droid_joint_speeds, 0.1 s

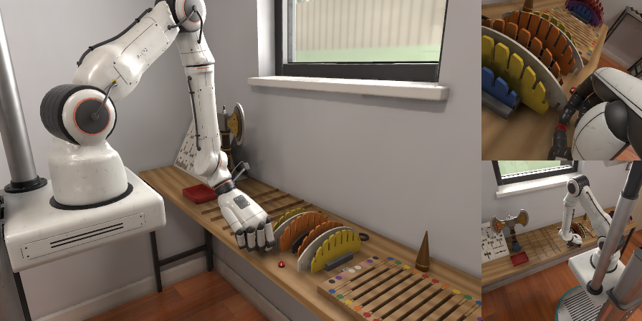R joints -14 47 129 104 -44 19, 472 -40 4, 14 1 -99, 9 -100 0, 2, tips 24 48 155, 26 82 157, 10 62 96, -14 59 85, -31 57 77. Torso joints 584. Base. Camera -50 -785 555, 51 81 -29, 84 -55 -4

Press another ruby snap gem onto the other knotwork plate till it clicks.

[0.01, -0.26, 0.12, 0.17, -0.01, -0.22, 1.00, -0.004, -0.011, 0.011, -0.004, 0.008, 0.011, 0.000, -0.003, -0.014, 0.000, 0.003, -0.016, 0.000, 0.000, 0.000, -0.001, 0.000, 0.000, 0.00]
